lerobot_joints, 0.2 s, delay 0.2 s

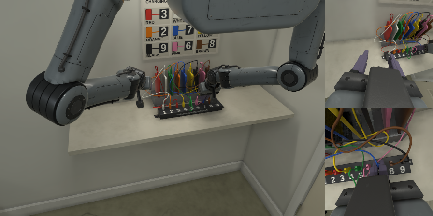R joints -8 7 -22 82 11 -43 14, 438 -171 847, 50 0 -87, -1 -100 0, 7. L joints -28 34 -30 117 12 -25 18, 365 164 1004, 76 -28 -58, -34 -94 0, 60. Torso joints 748. Base. Camera -553 337 1514, 80 -23 -56, -27 -96 1
{"right_j1.pos": -8.2, "right_j2.pos": 7.1, "right_j3.pos": -22.0, "right_j4.pos": 81.6, "right_j5.pos": 11.4, "right_j6.pos": -43.3, "right_j7.pos": 14.1, "right_grip.pos": 8, "left_j1.pos": -27.6, "left_j2.pos": 34.3, "left_j3.pos": -30.1, "left_j4.pos": 116.9, "left_j5.pos": 12.4, "left_j6.pos": -25.2, "left_j7.pos": 18.0, "left_grip.pos": 64, "t1.pos": 747.8, "forward.pos": 0.0, "left.pos": 0.0, "turn_left.pos": 0.0}

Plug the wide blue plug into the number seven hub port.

{"right_j1.pos": -7.7, "right_j2.pos": 6.8, "right_j3.pos": -22.0, "right_j4.pos": 80.0, "right_j5.pos": 11.2, "right_j6.pos": -42.2, "right_j7.pos": 14.3, "right_grip.pos": 0, "left_j1.pos": -27.6, "left_j2.pos": 34.4, "left_j3.pos": -30.1, "left_j4.pos": 116.9, "left_j5.pos": 12.4, "left_j6.pos": -25.2, "left_j7.pos": 18.1, "left_grip.pos": 64, "t1.pos": 747.6, "forward.pos": 0.0, "left.pos": 0.0, "turn_left.pos": 0.0}
